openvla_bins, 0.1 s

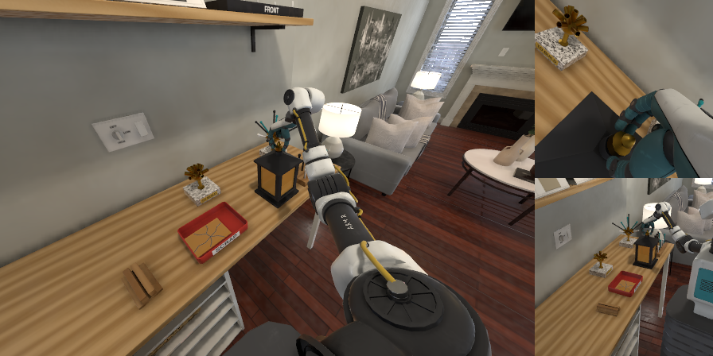R 48 -130 749, 1 78 63, -82 -36 45, 32, tips 15 23 124, 24 70 125, 6 71 125, -10 40 66, -21 39 59. Base. Head -37 38. Camera 625, 0 -78 -62

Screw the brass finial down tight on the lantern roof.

128 128 128 128 109 114 86 128 128 128 128 128 128 128 128 128 128 128 128 128 128 128 128 128 128 128 128
